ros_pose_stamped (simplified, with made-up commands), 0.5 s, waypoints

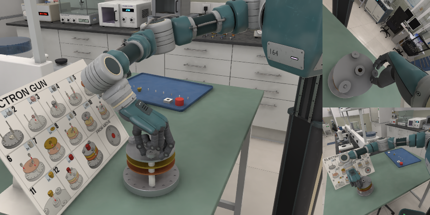R 544 54 121, -1 2 -100, -78 63 2, 30, tips 15 24 124, 23 69 125, 6 70 126, -10 40 66, -21 39 60. Base. Camera 805 635 523, -40 -82 -41, -90 44 -1
pose: {position: {x: 0.5444, y: 0.0542, z: 0.1211}, orientation: {x: -0.430, y: 0.903, z: 0.010, w: 0.002}}
gripper: {position: 0.0300}
thumb: {thumb_x: 0.0151, thumb_y: 0.0242, thumb_z: 0.1244}
index: {index_x: 0.0234, index_y: 0.0690, index_z: 0.1253}
middle: {middle_x: 0.0065, middle_y: 0.0695, middle_z: 0.1258}
ring: {ring_x: -0.0101, ring_y: 0.0401, ring_z: 0.0660}
little: {little_x: -0.0211, little_y: 0.0394, little_z: 0.0598}
base: {forward: 0.0000, left: 0.0000, turn_left: 0.000}

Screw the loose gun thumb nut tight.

pose: {position: {x: 0.5452, y: 0.0531, z: 0.1211}, orientation: {x: -0.436, y: 0.900, z: 0.003, w: 0.001}}
thumb: {thumb_x: 0.0153, thumb_y: 0.0242, thumb_z: 0.1240}
index: {index_x: 0.0237, index_y: 0.0696, index_z: 0.1254}
middle: {middle_x: 0.0065, middle_y: 0.0694, middle_z: 0.1258}
ring: {ring_x: -0.0101, ring_y: 0.0398, ring_z: 0.0654}
little: {little_x: -0.0216, little_y: 0.0397, little_z: 0.0588}
base: {forward: -0.0001, left: -0.0001, turn_left: 0.000}
